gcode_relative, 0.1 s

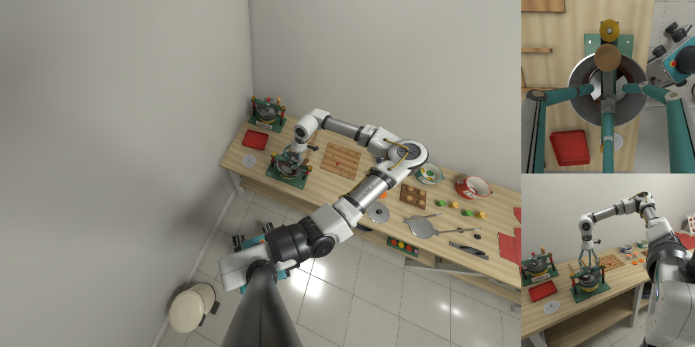R 435 -360 1003, 0 0 -100, -32 95 0, 52, tips 0 -33 199, 28 16 200, -28 16 199. Camera 48 -30 1892, 38 -12 -92, -32 -95 0

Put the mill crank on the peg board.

G91 G1 X0.0 Y0.0 Z0.0 A0.0 B0.0 C0.0 S22.6
M100 (thumb) 0.0 6.0 0.0
M100 (index) -6.0 -4.0 0.0
